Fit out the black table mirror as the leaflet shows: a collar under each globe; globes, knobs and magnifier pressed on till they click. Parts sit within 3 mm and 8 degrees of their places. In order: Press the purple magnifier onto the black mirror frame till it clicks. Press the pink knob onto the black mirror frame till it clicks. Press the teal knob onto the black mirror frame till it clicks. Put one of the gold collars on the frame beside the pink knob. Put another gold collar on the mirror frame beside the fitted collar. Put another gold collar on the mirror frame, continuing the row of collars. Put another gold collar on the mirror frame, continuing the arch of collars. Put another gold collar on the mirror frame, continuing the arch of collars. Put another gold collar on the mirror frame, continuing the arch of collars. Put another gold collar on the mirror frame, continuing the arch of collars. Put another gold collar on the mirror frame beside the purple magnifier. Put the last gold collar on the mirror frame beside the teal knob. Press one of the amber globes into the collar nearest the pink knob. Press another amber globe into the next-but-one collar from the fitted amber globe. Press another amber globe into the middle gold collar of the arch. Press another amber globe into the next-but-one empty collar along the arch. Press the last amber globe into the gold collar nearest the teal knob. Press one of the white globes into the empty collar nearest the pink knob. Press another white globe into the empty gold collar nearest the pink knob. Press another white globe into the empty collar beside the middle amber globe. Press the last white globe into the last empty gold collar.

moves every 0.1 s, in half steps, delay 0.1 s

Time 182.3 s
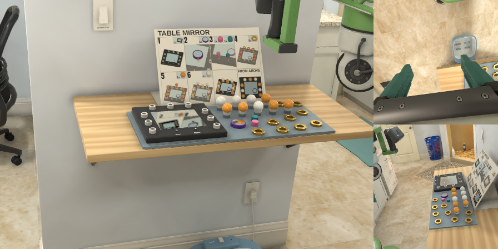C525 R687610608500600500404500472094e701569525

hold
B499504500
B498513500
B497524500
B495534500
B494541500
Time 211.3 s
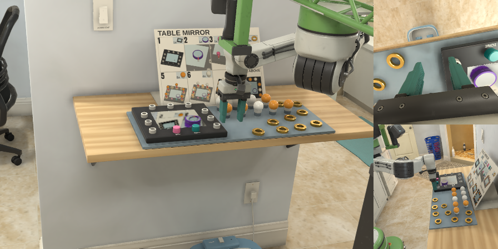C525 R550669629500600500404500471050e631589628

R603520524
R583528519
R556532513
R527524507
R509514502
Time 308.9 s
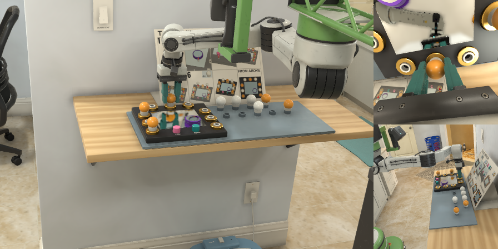C525 R496669667500600500404500472033e576598638

hold
hold
R500496500500500500511
hold
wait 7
R500472500
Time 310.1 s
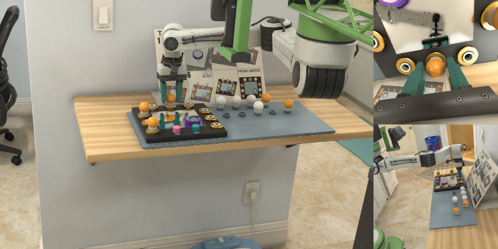C525 R496669667500600500404500472044e576598638

R502442499
R516414504e518448499
R534408509e535444498
R562422519e558452498
R587450526e577470498
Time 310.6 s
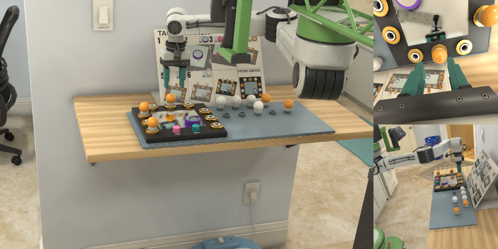C525 R500653668500600500404500472044e580589638

R603480532e589488497
R605502531e588500495
R605518531e587510491
R607524531e584514488
R607524531500500500500e579512485
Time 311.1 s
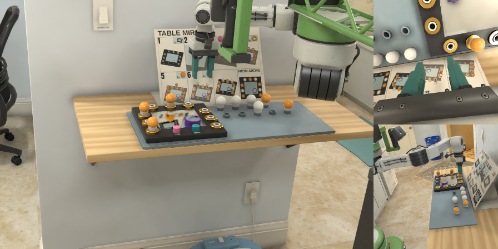C525 R526649676500600500404500472044e602586636

R605524531e574510482
R605526531e571512479
R607526531e567516478
R608524533e560516478
R606524533e554514478
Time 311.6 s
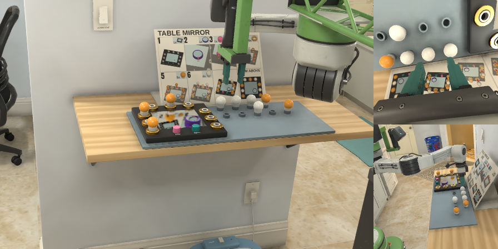C525 R554656684500600500404500472044e622589631

R605528531e551518476
R603530530e544516479
R583530526
R559526518
R532520509
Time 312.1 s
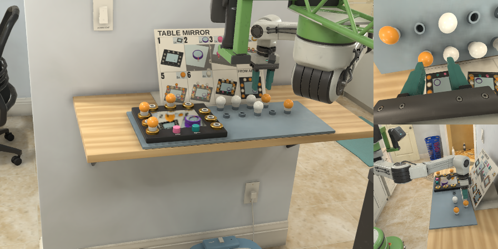C525 R581663692500600500404500472044e635594626

R511512501
hold
R500500500
hold
hold
R500518500
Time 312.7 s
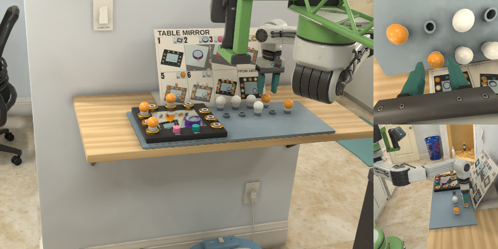C525 R585666693500600500404500472044e636596625

R500536500
R499542498
R499532498500500500460
R500520500500500500460
R500508500500500500460
